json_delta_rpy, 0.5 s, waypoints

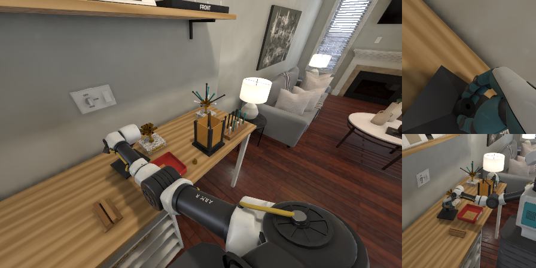R 707 -42 65, 0 0 -100, 95 32 0, 24, tips 15 28 124, 23 67 125, 6 66 125, -9 40 61, -21 40 55. Base. Head -37 38. Camera 67 -54 625, 62 -48 -62, -61 -80 1

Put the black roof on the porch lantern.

{"arm": {"position": {"x": -1.9, "y": 1.7, "z": 100.6}, "rotation": {"roll": -0.3, "pitch": 0.2, "yaw": -0.5}, "grip": 0.10, "thumb": {"thumb_x": 1.8, "thumb_y": 17.7, "thumb_z": -5.1}, "index": {"index_x": -1.0, "index_y": -10.0, "index_z": -3.1}, "middle": {"middle_x": 0.0, "middle_y": -9.0, "middle_z": -3.0}, "ring": {"ring_x": 0.0, "ring_y": 0.0, "ring_z": -3.7}, "little": {"little_x": -0.3, "little_y": 1.0, "little_z": -2.6}}, "base": {"forward": 0.0, "left": 0.1, "turn_left": 0.0}}
